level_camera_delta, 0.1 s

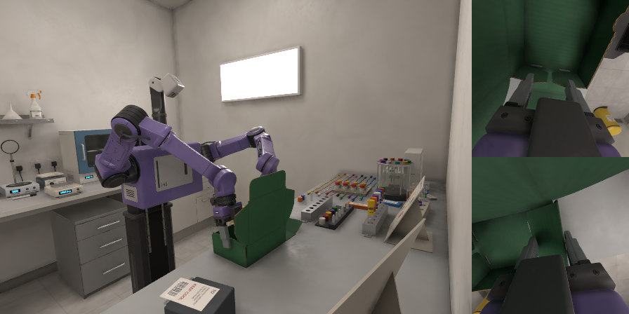R -23 398 806, 14 98 -15, -70 -1 -72, 55. L 115 381 962, 0 100 0, -72 1 69, 66. Base. Camera 1262, -1 14 99, 100 4 0

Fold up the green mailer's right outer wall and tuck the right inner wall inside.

R504519492482499481486 L500510501500500500501 B500500500
